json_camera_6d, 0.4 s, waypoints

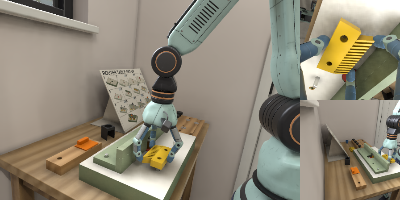R 14 148 503, -12 97 23, -91 -20 38, 75, tips 0 -44 147, 40 25 147, -39 24 147. Base. Camera 312, 10 -97 -23
{"arm": {"position": [0.014, 0.148, 0.503], "rotation": [-0.408, 0.161, -0.899, -0.906, -0.198, 0.375], "gripper": 0.075, "thumb": [0.000, -0.044, 0.147], "index": [0.040, 0.025, 0.147], "middle": [-0.039, 0.024, 0.147]}, "base": [0.000, 0.000, 0.000]}

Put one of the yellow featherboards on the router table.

{"arm": {"position": [0.013, 0.156, 0.505], "rotation": [-0.408, 0.161, -0.899, -0.906, -0.198, 0.375], "gripper": 0.060, "thumb": [0.000, -0.037, 0.146], "index": [0.036, 0.020, 0.146], "middle": [-0.037, 0.020, 0.147]}, "base": [0.000, 0.000, 0.000]}
